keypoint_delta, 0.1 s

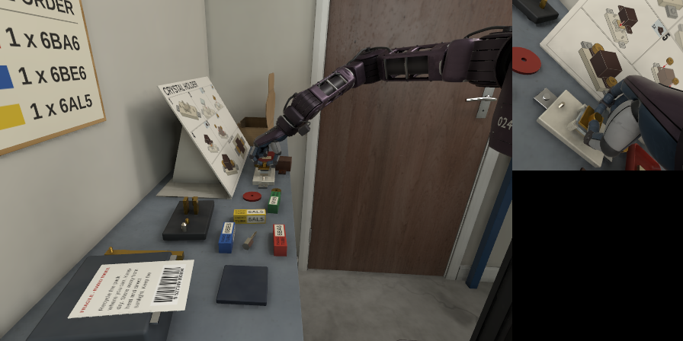R 20 274 719, -8 100 3, -100 -8 4, 4, tips 15 27 90, 16 48 92, 6 38 53, -9 36 47, -18 35 43. Base. Camera 310, 0 37 93, 100 0 0

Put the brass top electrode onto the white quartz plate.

R500501500496500500505501500t501506498i501494497m500500501r500500500l500500500 B500500500
